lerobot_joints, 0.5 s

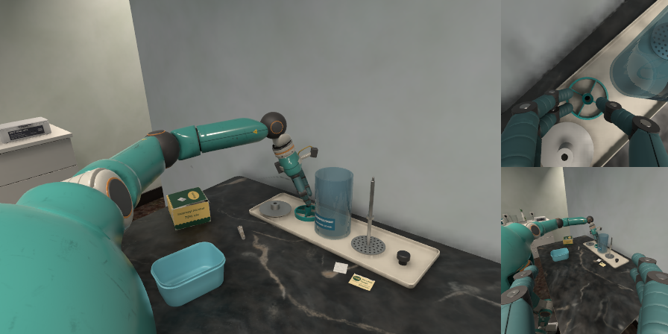R joints 64 56 26 106 128 -93 63, 430 -216 360, 1 98 -22, 100 0 2, 126, tips 0 -75 146, 12 74 147, -12 74 147. L joints 48 88 -12 78 -89 73 -105, 572 543 61, 36 -10 -93, -28 -96 -1, 31, tips 0 24 145, 12 -24 147, -12 -24 147. Torso joints 344. Base. Camera 217 -264 508, 22 90 -37, 96 -26 -6
{"right_j1.pos": 64.3, "right_j2.pos": 56.3, "right_j3.pos": 26.5, "right_j4.pos": 106.4, "right_j5.pos": 128.5, "right_j6.pos": -92.7, "right_j7.pos": 63.2, "right_grip.pos": 100, "right_thumb_x.pos": 0.0, "right_thumb_y.pos": -74.9, "right_thumb_z.pos": 145.6, "right_index_x.pos": 11.5, "right_index_y.pos": 73.6, "right_index_z.pos": 146.7, "right_middle_x.pos": -11.5, "right_middle_y.pos": 73.6, "right_middle_z.pos": 146.7, "left_j1.pos": 48.0, "left_j2.pos": 88.4, "left_j3.pos": -11.8, "left_j4.pos": 77.9, "left_j5.pos": -89.0, "left_j6.pos": 72.7, "left_j7.pos": -104.8, "left_grip.pos": 25, "left_thumb_x.pos": 0.0, "left_thumb_y.pos": 24.5, "left_thumb_z.pos": 145.1, "left_index_x.pos": 11.5, "left_index_y.pos": -23.7, "left_index_z.pos": 146.5, "left_middle_x.pos": -11.5, "left_middle_y.pos": -23.7, "left_middle_z.pos": 146.5, "t1.pos": 344.2, "forward.pos": 0.0, "left.pos": 0.0, "turn_left.pos": 0.0}

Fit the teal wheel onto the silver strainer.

{"right_j1.pos": 64.3, "right_j2.pos": 56.3, "right_j3.pos": 26.4, "right_j4.pos": 106.3, "right_j5.pos": 128.4, "right_j6.pos": -92.8, "right_j7.pos": 63.1, "right_grip.pos": 100, "right_thumb_x.pos": 0.0, "right_thumb_y.pos": -74.9, "right_thumb_z.pos": 145.6, "right_index_x.pos": 11.5, "right_index_y.pos": 73.6, "right_index_z.pos": 146.8, "right_middle_x.pos": -11.5, "right_middle_y.pos": 73.6, "right_middle_z.pos": 146.8, "left_j1.pos": 54.1, "left_j2.pos": 86.1, "left_j3.pos": -16.4, "left_j4.pos": 75.9, "left_j5.pos": -92.4, "left_j6.pos": 77.2, "left_j7.pos": -103.5, "left_grip.pos": 18, "left_thumb_x.pos": 0.0, "left_thumb_y.pos": 20.5, "left_thumb_z.pos": 145.1, "left_index_x.pos": 11.5, "left_index_y.pos": -18.7, "left_index_z.pos": 146.5, "left_middle_x.pos": -11.5, "left_middle_y.pos": -18.7, "left_middle_z.pos": 146.5, "t1.pos": 344.2, "forward.pos": -0.1, "left.pos": -0.1, "turn_left.pos": 0.0}
